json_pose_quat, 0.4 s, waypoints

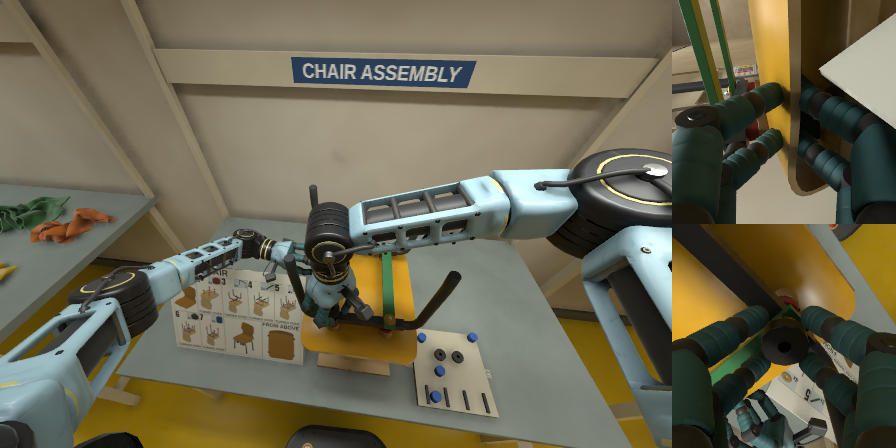R 346 34 1059, 0 0 -100, -71 70 0, 20, tips 19 -17 131, 19 19 131, -19 19 131, -19 -18 131. L 512 88 979, -11 -98 -17, 10 16 -98, 1, tips 19 10 130, 19 -7 130, -19 -7 131, -19 11 130. Base. Camera 137 8 1504, 72 6 -70, 8 -100 0
{"right": {"position": [0.346, 0.034, 1.059], "rotation": [0.002, 0.388, -0.922, 0.000], "gripper": 0.020, "thumb": [0.019, -0.017, 0.131], "index": [0.019, 0.019, 0.131], "middle": [-0.019, 0.019, 0.131], "ring": [-0.019, -0.018, 0.131]}, "left": {"position": [0.512, 0.088, 0.979], "rotation": [0.008, -0.074, -0.761, 0.644], "gripper": 0.001, "thumb": [0.019, 0.010, 0.130], "index": [0.019, -0.007, 0.130], "middle": [-0.019, -0.007, 0.131], "ring": [-0.019, 0.011, 0.130]}, "base": [0.000, 0.000, 0.000]}

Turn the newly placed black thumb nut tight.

{"right": {"position": [0.346, 0.034, 1.058], "rotation": [0.003, 0.540, -0.841, 0.001], "gripper": 0.018, "thumb": [0.019, -0.017, 0.132], "index": [0.019, 0.017, 0.131], "middle": [-0.019, 0.016, 0.131], "ring": [-0.019, -0.018, 0.132]}, "left": {"position": [0.512, 0.089, 0.979], "rotation": [0.008, -0.075, -0.765, 0.640], "gripper": 0.000, "thumb": [0.019, -0.016, 0.114], "index": [0.018, 0.024, 0.110], "middle": [-0.020, 0.027, 0.107], "ring": [-0.018, -0.030, 0.092]}}
